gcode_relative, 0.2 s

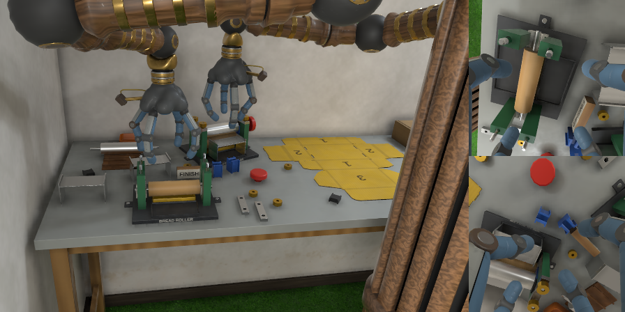R 616 215 189, 0 -1 -100, 17 99 0, 54, tips 0 -37 179, 67 0 178, 0 37 179, -67 0 179. L 506 434 146, -9 -1 -100, 64 76 -6, 127, tips 0 74 179, 73 0 179, 0 -73 179, -72 0 179. Base. Camera -489 649 594, 84 -35 -41, -36 -93 6

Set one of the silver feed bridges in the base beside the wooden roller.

T1 G91 G1 X1.0 Y0.2 Z-0.6 A0.0 B0.0 C0.0 S54.7
T2 G91 G1 X45.9 Y7.9 Z-9.2 A2.7 B4.9 C15.2 S130.0
